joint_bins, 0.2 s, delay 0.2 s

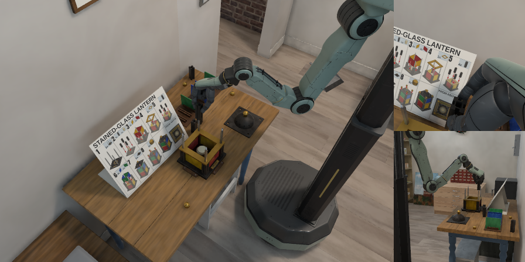R joints -41 9 124 -12 -92 47, 492 350 268, 2 38 -92, 100 -5 0, 9, tips 20 36 148, 21 73 150, 8 54 76, -14 52 67. Torso joints 747. Base. Camera -16 1113 1285, 34 -51 -79, -82 -57 1

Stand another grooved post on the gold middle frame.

128 120 119 128 144 131 0 128 128 128 128 128 128 128 128 128 128 128 128 128 128 128 128
